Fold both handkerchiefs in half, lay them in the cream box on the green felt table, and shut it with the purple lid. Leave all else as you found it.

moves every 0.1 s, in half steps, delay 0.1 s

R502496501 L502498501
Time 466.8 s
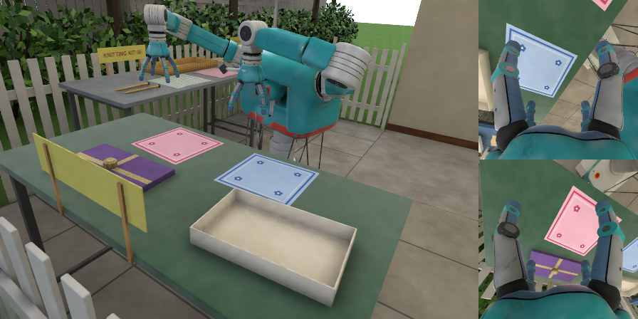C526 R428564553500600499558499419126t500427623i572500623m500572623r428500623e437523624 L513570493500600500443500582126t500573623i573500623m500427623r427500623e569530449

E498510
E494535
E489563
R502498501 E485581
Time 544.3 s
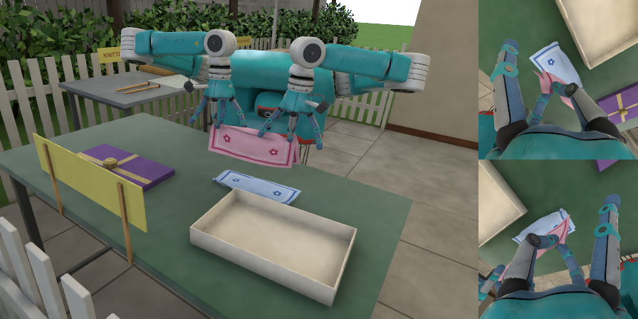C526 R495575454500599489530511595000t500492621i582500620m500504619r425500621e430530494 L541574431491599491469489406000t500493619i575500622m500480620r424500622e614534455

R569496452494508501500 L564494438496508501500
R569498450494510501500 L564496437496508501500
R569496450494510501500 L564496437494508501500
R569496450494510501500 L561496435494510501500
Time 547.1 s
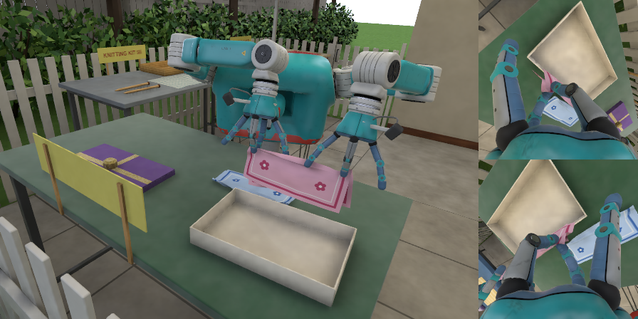C526 R515577421490595471539531587000t500492621i583500619m500504619r425500621e465531483 L559575392481595475460469414000t500493619i575500622m500480620r424500622e620540454

hold
hold
hold
hold
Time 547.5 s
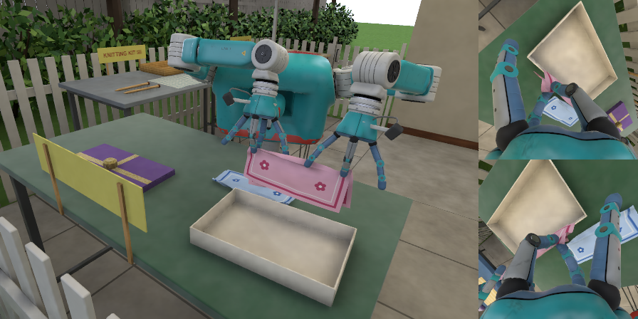C526 R515577421490595471539531587000t500492621i583500619m500504619r425500621e465531483 L559575392481595475460469414000t500493619i575500622m500480620r424500622e620540454

hold
hold
hold
hold
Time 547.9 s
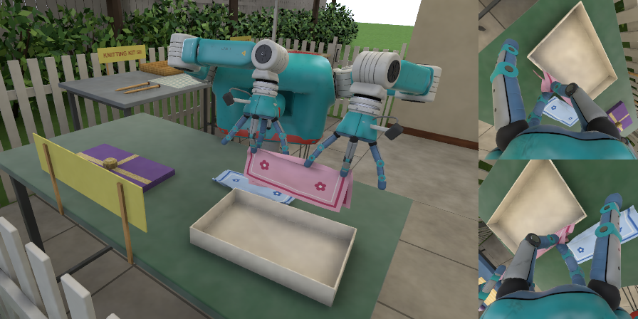C526 R515577421490595471539531587000t500492621i583500619m500504619r425500621e465531483 L558575392481595475460469414000t500493619i575500622m500480620r424500622e620540454

hold
hold
hold
hold
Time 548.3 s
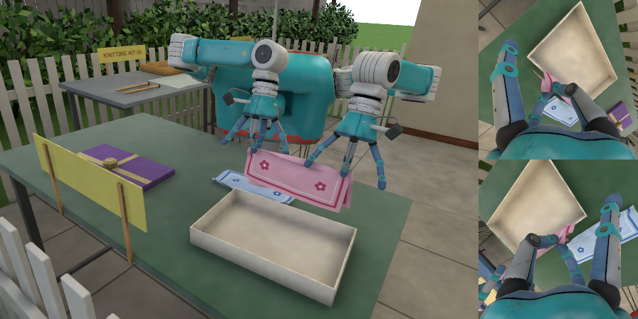C526 R515577421490595471539531587000t500492621i583500619m500504619r425500621e465531483 L559575392481595475460469414000t500493619i575500622m500480620r424500622e620540454

hold
hold
hold
hold
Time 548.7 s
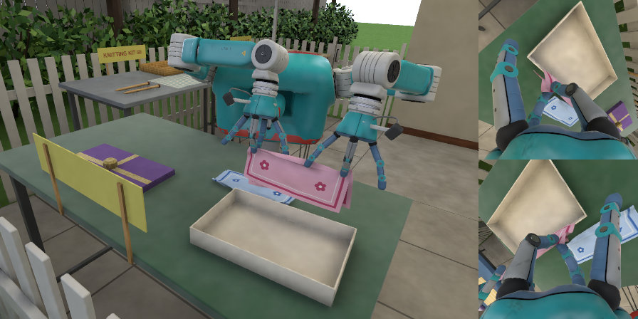C526 R515577421490595471539531587000t500492621i583500619m500504619r425500621e465531483 L559575392481595475460469414000t500493619i575500622m500480620r424500622e620540454

hold
hold
hold
hold
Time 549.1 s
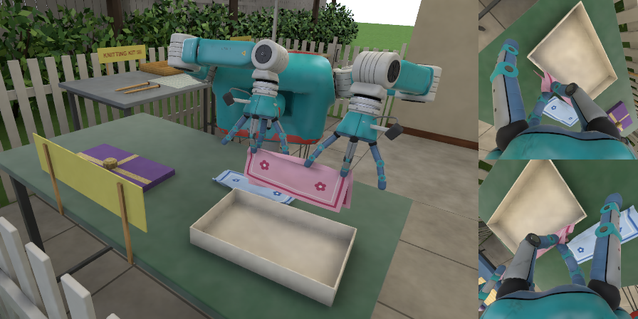C526 R515577421490595471539531587000t500492621i583500619m500504619r425500621e465531483 L559575392481595475460469414000t500493619i575500622m500480620r424500622e620540454

hold
hold
hold
hold
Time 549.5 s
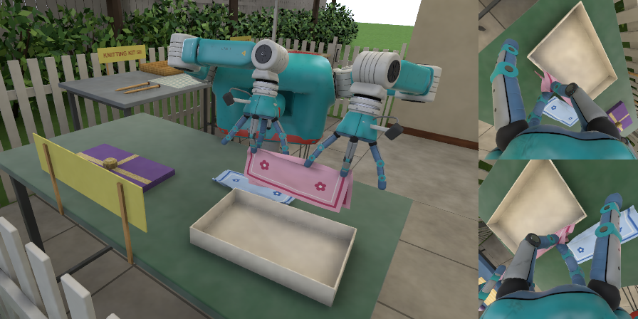C526 R515577421490595471539531587000t500492621i583500619m500504619r425500621e465531483 L559575392481595475460469414000t500493619i575500622m500480620r424500622e620540454

R495516495495500503500 L495514495495500503500
R489536488489500507500 L489532488489500507500
R485546481488500509500 L488544482488500509500
R485548479486500509500 L485548479486500509500
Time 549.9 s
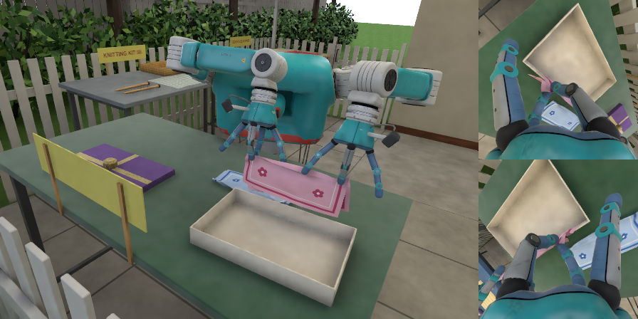C526 R513583418486593465538538585000t500492621i583500619m500504619r425500621e464534482 L556581389477592469462462416000t500493619i575500622m500480620r424500622e621544454

R484550475487500507500e499522494 L482548475486500509500
R481548469489500505500e501524494 L479546472489500507500
R478546466491500504500e503526493 L478546466491500504500
R478544464493500504500 L478544464493500504500
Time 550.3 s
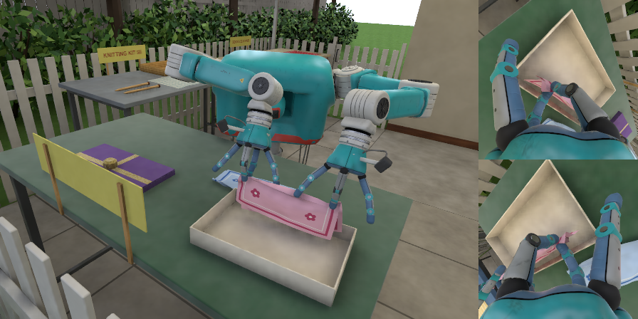C526 R509595411482589458536546581000t500492621i583500619m500504619r425500621e464540481 L552592382473588461464454419000t500493619i575500622m500480620r424500622e619551453

R477542462493500504500 L478542464493500504500
R477548462495500503500 L478544464495500503500
R477544460495500503500 L477544462495500503500
R478542464495500503500 L477542462493500504500
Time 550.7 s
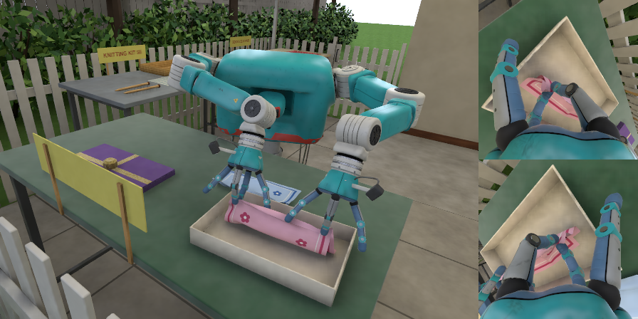C526 R504605402480586454535550579000t500492621i583500619m500504619r425500621e466548479 L547602373471586458465450421000t500493619i575500622m500480620r424500622e609557451

R478540466493500504500 L480538464493500504500
R480536467495500503500 L480534467495500503500
R484524473 L484522473
R487514478498500500500 L487512480498500500500
